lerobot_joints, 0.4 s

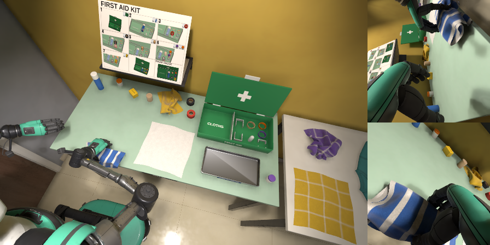R joints 56 26 -76 113 19 -91 77, 440 12 55, 0 0 -100, 100 1 0, 59, tips 17 -2 124, 21 71 126, 4 72 126, -13 71 122, -28 89 109. L joints -52 88 36 121 -64 14 85, 481 270 135, 72 1 -70, -14 98 -13, 83, tips 15 3 125, 21 -96 126, 4 -96 125, -13 -96 122, -28 -96 107. Torso joints 269. Base. Camera 195 -456 1019, 48 7 -87, 23 -97 5
{"right_j1.pos": 56.2, "right_j2.pos": 25.8, "right_j3.pos": -76.2, "right_j4.pos": 113.0, "right_j5.pos": 19.2, "right_j6.pos": -90.5, "right_j7.pos": 76.7, "right_grip.pos": 61, "right_thumb_x.pos": 17.3, "right_thumb_y.pos": -2.2, "right_thumb_z.pos": 124.1, "right_index_x.pos": 21.1, "right_index_y.pos": 71.4, "right_index_z.pos": 125.6, "right_middle_x.pos": 4.0, "right_middle_y.pos": 71.5, "right_middle_z.pos": 126.3, "right_ring_x.pos": -12.9, "right_ring_y.pos": 71.2, "right_ring_z.pos": 122.0, "right_little_x.pos": -27.7, "right_little_y.pos": 89.1, "right_little_z.pos": 109.2, "left_j1.pos": -51.8, "left_j2.pos": 88.2, "left_j3.pos": 36.2, "left_j4.pos": 121.2, "left_j5.pos": -63.9, "left_j6.pos": 14.3, "left_j7.pos": 84.5, "left_grip.pos": 87, "left_thumb_x.pos": 14.7, "left_thumb_y.pos": 2.8, "left_thumb_z.pos": 124.6, "left_index_x.pos": 21.2, "left_index_y.pos": -95.7, "left_index_z.pos": 125.9, "left_middle_x.pos": 3.9, "left_middle_y.pos": -95.5, "left_middle_z.pos": 125.4, "left_ring_x.pos": -12.5, "left_ring_y.pos": -96.1, "left_ring_z.pos": 121.9, "left_little_x.pos": -27.6, "left_little_y.pos": -95.7, "left_little_z.pos": 106.7, "t1.pos": 269.0, "forward.pos": 0.0, "left.pos": 0.0, "turn_left.pos": 0.0}

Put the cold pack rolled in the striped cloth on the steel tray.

{"right_j1.pos": 57.9, "right_j2.pos": 27.1, "right_j3.pos": -73.4, "right_j4.pos": 114.9, "right_j5.pos": 22.3, "right_j6.pos": -92.5, "right_j7.pos": 74.6, "right_grip.pos": 46, "right_thumb_x.pos": 16.9, "right_thumb_y.pos": 34.8, "right_thumb_z.pos": 122.0, "right_index_x.pos": 20.6, "right_index_y.pos": 53.7, "right_index_z.pos": 120.8, "right_middle_x.pos": 4.6, "right_middle_y.pos": 57.8, "right_middle_z.pos": 121.6, "right_ring_x.pos": -12.7, "right_ring_y.pos": 65.4, "right_ring_z.pos": 120.8, "right_little_x.pos": -27.6, "right_little_y.pos": 89.8, "right_little_z.pos": 109.0, "left_j1.pos": -50.9, "left_j2.pos": 88.7, "left_j3.pos": 36.8, "left_j4.pos": 120.9, "left_j5.pos": -65.1, "left_j6.pos": 19.9, "left_j7.pos": 81.1, "left_grip.pos": 87, "left_thumb_x.pos": 14.7, "left_thumb_y.pos": 2.8, "left_thumb_z.pos": 124.7, "left_index_x.pos": 21.1, "left_index_y.pos": -95.0, "left_index_z.pos": 125.8, "left_middle_x.pos": 3.9, "left_middle_y.pos": -95.4, "left_middle_z.pos": 125.3, "left_ring_x.pos": -12.5, "left_ring_y.pos": -96.3, "left_ring_z.pos": 121.9, "left_little_x.pos": -27.9, "left_little_y.pos": -97.5, "left_little_z.pos": 106.4, "t1.pos": 269.1, "forward.pos": 0.0, "left.pos": 0.0, "turn_left.pos": 0.0}
